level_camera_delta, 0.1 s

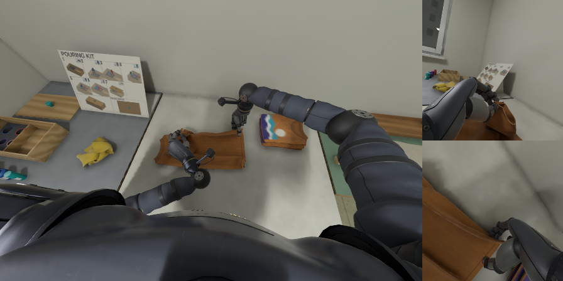R 129 589 390, 7 82 -57, -10 58 81, 47, tips 15 16 124, 23 77 125, 6 78 125, -10 40 66, -21 39 59. L -134 528 333, -8 43 90, 84 52 -17, 0, tips 17 -44 122, 24 -57 125, 6 -55 124, -10 -43 56, -22 -42 51. Base. Head 8 60. Camera 639, 0 87 50, 100 0 0

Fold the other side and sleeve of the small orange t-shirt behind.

R500500500500500500501t500501500i500500500m500500500r500500500l500500499 L500500500t501486494i498509497m500506497r500500500l500500500 B500500500 E501500
